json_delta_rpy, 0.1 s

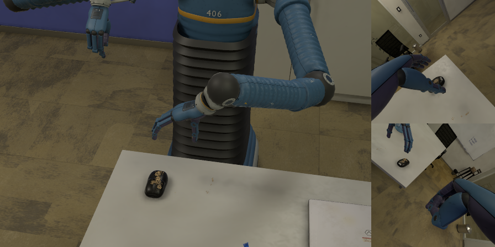R 600 -291 261, 0 1 -100, 100 0 0, 0, tips 22 47 90, 15 42 142, 6 34 81, -9 31 71. L 840 30 158, -15 -1 -99, 1 100 -1, 99, tips 15 -21 148, 24 -133 133, 5 -137 139, -13 -133 132. Camera 2189 266 1203, -80 -14 -59, -19 98 1

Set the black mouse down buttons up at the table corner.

{"left": {"position": {"x": -8.3, "y": 4.6, "z": 3.2}}}
